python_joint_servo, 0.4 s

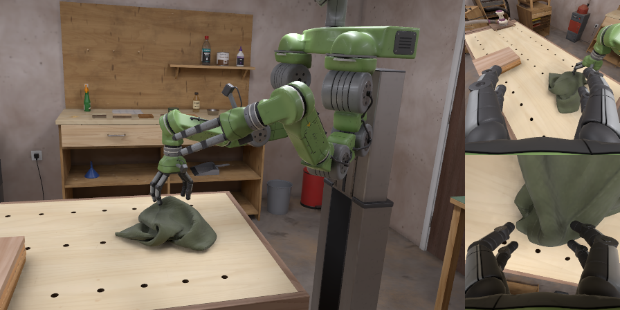R joints -12 -9 79 35 48 -131 39, 522 -101 972, 1 0 -100, 93 36 1, 90, tips 18 -53 147, 18 53 146, -18 53 146, -18 -53 146. L joints 40 -30 96 65 109 -125 85, 510 266 1258, 68 -59 -43, -66 -75 0, 126, tips 18 74 147, 18 -74 147, -18 -74 147, -18 74 147. Torso joints 785. Base. Camera 700 1227 1478, -27 -93 -25, -96 27 5
right.servo_j([-0.214, -0.163, 1.387, 0.603, 0.832, -2.284, 0.679])
right.gripper.move(0.090)
right.move_thumb(0.018, -0.053, 0.147)
right.move_index(0.018, 0.053, 0.146)
right.move_middle(-0.018, 0.053, 0.146)
right.move_ring(-0.018, -0.053, 0.146)
left.servo_j([0.699, -0.523, 1.681, 1.143, 1.904, -2.185, 1.492])
left.gripper.move(0.126)
left.move_thumb(0.018, 0.074, 0.147)
left.move_index(0.018, -0.074, 0.147)
left.move_middle(-0.018, -0.074, 0.147)
left.move_ring(-0.018, 0.074, 0.147)
torso.move(0.785)
base.move(0.000, 0.000, 0.000)

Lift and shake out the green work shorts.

right.servo_j([-0.217, -0.145, 1.344, 0.597, 0.805, -2.252, 0.660])
right.move_index(0.018, 0.053, 0.147)
right.move_middle(-0.018, 0.053, 0.147)
right.move_ring(-0.018, -0.053, 0.147)
left.servo_j([0.725, -0.520, 1.682, 1.132, 1.951, -2.208, 1.490])
